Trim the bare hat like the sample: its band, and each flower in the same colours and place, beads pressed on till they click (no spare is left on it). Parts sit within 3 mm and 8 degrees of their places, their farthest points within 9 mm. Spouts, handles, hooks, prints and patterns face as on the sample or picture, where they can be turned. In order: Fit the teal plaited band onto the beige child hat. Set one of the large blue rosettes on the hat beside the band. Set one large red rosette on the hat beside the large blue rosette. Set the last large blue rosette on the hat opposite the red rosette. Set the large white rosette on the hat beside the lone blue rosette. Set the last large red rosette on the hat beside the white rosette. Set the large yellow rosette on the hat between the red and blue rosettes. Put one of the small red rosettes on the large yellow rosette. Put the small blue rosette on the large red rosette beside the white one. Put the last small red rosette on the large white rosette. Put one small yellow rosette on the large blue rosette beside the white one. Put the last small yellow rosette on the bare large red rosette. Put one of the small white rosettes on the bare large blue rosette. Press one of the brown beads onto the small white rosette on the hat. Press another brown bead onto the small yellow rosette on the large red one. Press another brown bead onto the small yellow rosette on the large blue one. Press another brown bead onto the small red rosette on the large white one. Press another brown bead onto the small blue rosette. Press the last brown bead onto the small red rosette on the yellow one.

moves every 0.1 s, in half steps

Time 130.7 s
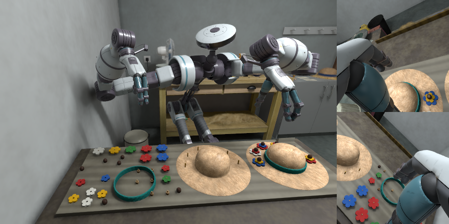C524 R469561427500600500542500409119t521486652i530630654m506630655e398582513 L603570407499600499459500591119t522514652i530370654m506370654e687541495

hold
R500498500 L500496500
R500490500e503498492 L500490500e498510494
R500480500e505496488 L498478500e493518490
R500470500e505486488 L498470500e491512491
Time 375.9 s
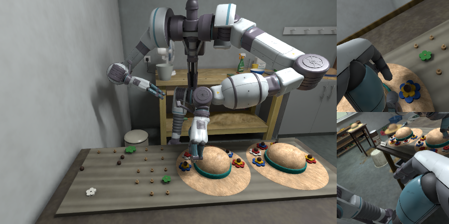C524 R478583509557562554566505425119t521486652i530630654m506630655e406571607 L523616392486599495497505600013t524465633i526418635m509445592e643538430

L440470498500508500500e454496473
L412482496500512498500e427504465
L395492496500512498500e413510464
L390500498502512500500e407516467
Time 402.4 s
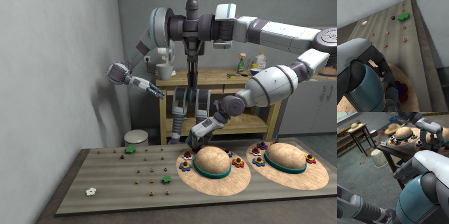C524 R478583509557562554566505425119t521486652i530630654m506630655e407571607 L533623419491599510592505539002t525459633i529428635m509444579e661514435

hold
hold
hold
L500502500
L500504500
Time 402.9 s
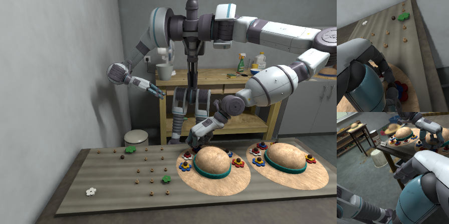C524 R478583509557562554566505425119t521486652i530630654m506630655e406571607 L533623419491599510592505539002t525459633i529428635m509444579e661514435

L500504500
L500504500
L500506500
L500506500
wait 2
L500500500
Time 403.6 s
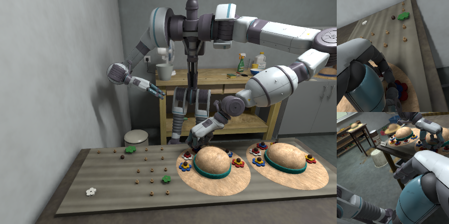C524 R478583509557562554566505425119t521486652i530630654m506630655e406571607 L533624419491599510592505539002t525459633i529428635m509444579e661514435

L500496500
L498496498
hold
hold
L500502500
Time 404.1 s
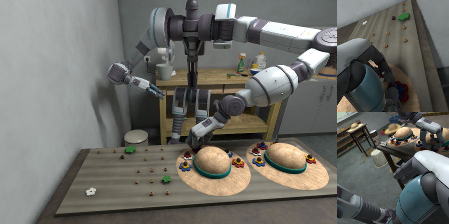C524 R478583509557562554566505425119t521486652i530630654m506630655e406571607 L532623419491599510592504539002t525459633i529428635m509444579e661514435

L500504500
L500506500
L500506500
L500508500
